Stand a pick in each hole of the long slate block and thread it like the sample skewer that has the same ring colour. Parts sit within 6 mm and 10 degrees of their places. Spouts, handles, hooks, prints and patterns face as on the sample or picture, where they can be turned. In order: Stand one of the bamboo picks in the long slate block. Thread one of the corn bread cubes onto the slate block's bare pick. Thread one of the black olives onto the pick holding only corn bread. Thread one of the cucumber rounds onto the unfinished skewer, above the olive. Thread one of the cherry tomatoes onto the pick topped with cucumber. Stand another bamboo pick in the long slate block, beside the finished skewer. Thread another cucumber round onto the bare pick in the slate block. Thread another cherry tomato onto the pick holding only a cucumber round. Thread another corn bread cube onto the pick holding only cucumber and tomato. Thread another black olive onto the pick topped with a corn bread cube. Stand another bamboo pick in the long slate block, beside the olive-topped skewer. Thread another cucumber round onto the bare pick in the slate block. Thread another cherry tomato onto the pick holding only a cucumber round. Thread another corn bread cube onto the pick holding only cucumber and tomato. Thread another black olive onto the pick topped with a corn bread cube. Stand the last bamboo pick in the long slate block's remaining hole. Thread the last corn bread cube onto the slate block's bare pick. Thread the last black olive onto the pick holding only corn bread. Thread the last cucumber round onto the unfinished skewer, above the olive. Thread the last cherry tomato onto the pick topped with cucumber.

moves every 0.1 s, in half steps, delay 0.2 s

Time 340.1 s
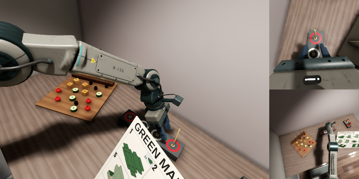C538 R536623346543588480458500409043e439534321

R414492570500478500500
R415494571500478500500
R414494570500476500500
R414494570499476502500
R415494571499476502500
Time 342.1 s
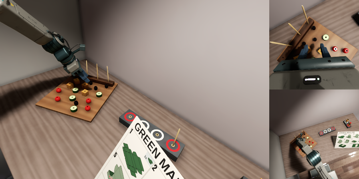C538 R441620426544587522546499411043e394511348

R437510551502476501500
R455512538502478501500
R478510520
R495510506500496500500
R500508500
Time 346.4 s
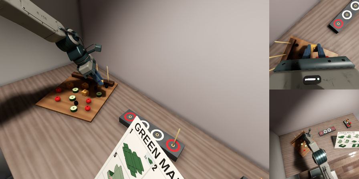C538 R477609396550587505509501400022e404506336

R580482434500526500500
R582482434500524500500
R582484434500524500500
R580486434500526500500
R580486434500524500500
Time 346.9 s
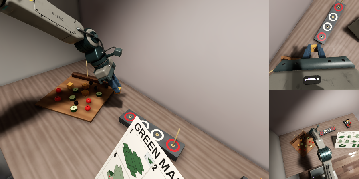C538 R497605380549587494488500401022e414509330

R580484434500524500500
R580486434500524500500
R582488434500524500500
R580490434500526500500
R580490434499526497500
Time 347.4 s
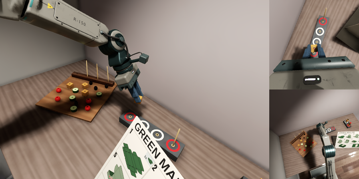C538 R520601359546587482463500407022e425516325

R578492437499524497500
R572494441500524500500
R557500451500524500500
R541506465500522500500
R522508484500514500500
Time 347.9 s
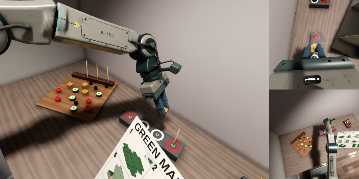C538 R539599344541587472444500417022e438532322

R507508495
R500504500
hold
hold
hold
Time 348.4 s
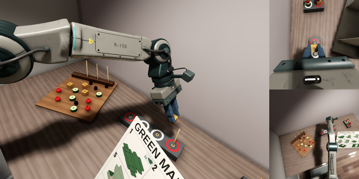C538 R542601340538587469437500422022e441538322

hold
R512500490
R525502482
R531508476
R528510476
R517510484
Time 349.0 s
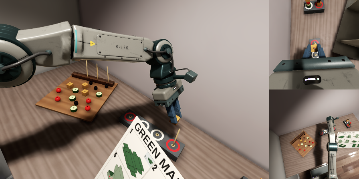C538 R547602337538587469437500422022e444543320

R510512494
R505516498
R501520498
R498518499
R500516500
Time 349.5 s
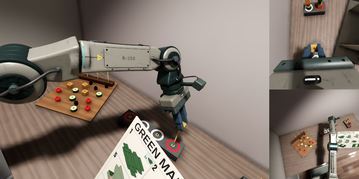C538 R549605335538587469437500422022e446548319

R500518500
R500520500
R500518500
R500518500
R500520500
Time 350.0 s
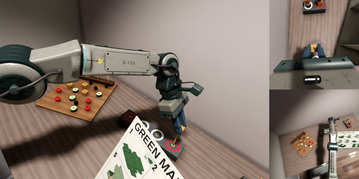C538 R549609335539587469437500422022e446549320

R500520500
R500520500
R500520500
R498520499500500500500
R498520499
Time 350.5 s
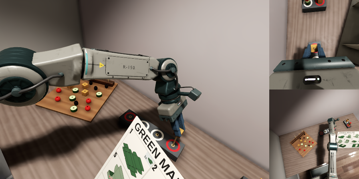C538 R549614335539587469437500422022e446550320

R500518500
R500520500
R500520500
R499520502
R499520502
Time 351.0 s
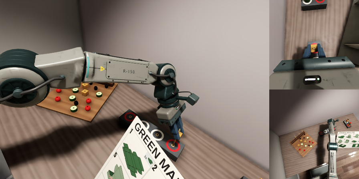C538 R549618335539587469437500422022e446551320

R500520500
R500518500
R500520500
R500520500
R500520500
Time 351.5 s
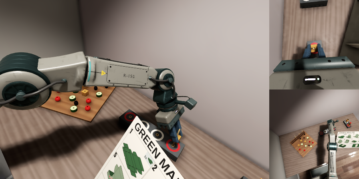C538 R549622335539587469437500422022e447554320

R500520500
R500520500
R500520500
R500518500
R500520500
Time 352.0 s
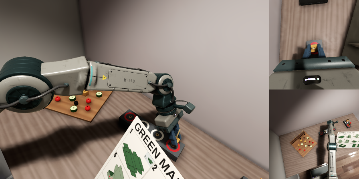C538 R549627335539587469437500422022e447556320

R500520500
R500520500
R500518500
hold
hold
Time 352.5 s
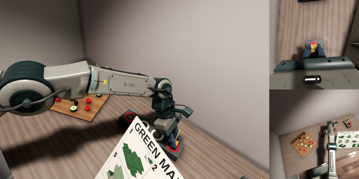C538 R549631335539587469437500422023e447559321

R500506500
hold
R500504500500500500516
R500502500
hold
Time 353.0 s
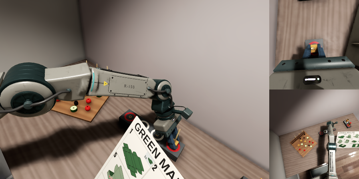C538 R549631335539587469437500422022e447559321

R500496500
R499494502
R499494502
R496492503
R483480516500492500500
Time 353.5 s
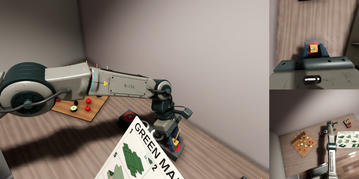C538 R549631335539587468437500422038e447558321

R467470532500484500500
R454472548500474500500
R449482559500468500500
R446486564500464500500
R443488565500464500500
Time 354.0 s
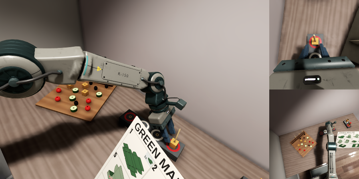C538 R542626343543587474449500414038e441541324

R442490567500464500500
R445492566500464500500
R446494569500464500500
R445494566499466502490
R444496568499466502500
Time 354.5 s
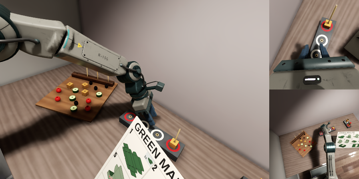C538 R526623363550586492484500401038e432527327

R445496566502464501500
R444496568502464501500
R444496568500464500500
R444498568500464500500
R444498568500464500500
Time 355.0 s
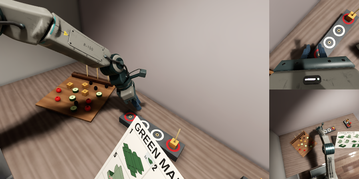C538 R512622380549587507514500401028e427521329

R445498566500464500500
R444498568500464500500
R444500568500464500500
R442500567500464500500
R442502567502466501500
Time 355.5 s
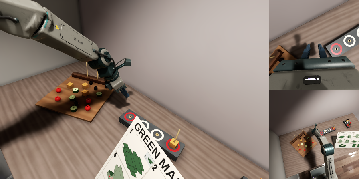C538 R497621399545587523546500411028e425519330

R444502568502464501500
R445502566500464500500
R446504564500464500500
R448504561500464500500
R453508555500464500500
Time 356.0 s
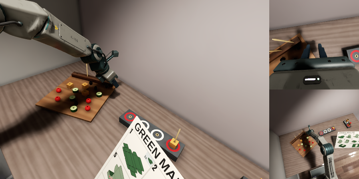C538 R482622417534587536573499432028e426523331

R462510543499464502500
R473512531499466502500
R488512514502480501500
R495510504e514514496
R499506502e509508496
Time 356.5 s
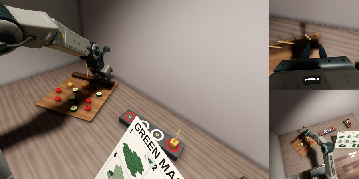C538 R472625429521587545591500459028e432531331

R500504500500500500500
hold
hold
R500516500
R503536499
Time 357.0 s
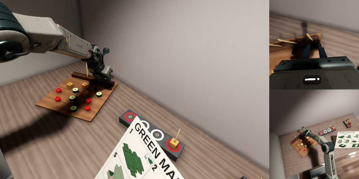C538 R472626429521587546591500459028e433532330

R503546499
R500542500
R500530500
R501518498
R501510498
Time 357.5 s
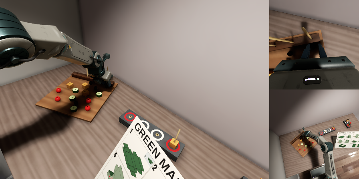C538 R472635429520587546591500459028e434537333

hold
hold
R500498500500500500486
hold
hold
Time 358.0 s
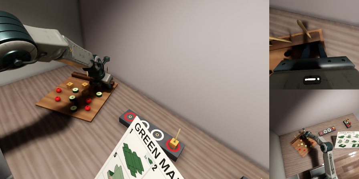C538 R472637429520587546591500459028e434538333

hold
hold
hold
R504478497500502500500
R511454488500508500500
R528446465500520500500
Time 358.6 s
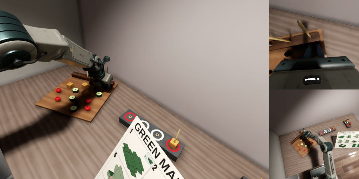C538 R472636429520587545591500459017e434537333

R547452441500530500500
R558458429500536500500
R562462424500538500500
R562466424500538500500
R563468422500538500500
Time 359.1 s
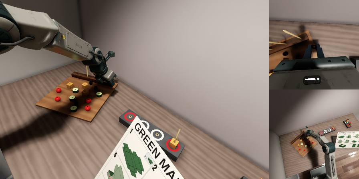C538 R484622414532586538577500436017e430523326

R564470421500538500500
R564470421500536500500
R564474421499536502500
R564474421497538501500
R564474421498538499500
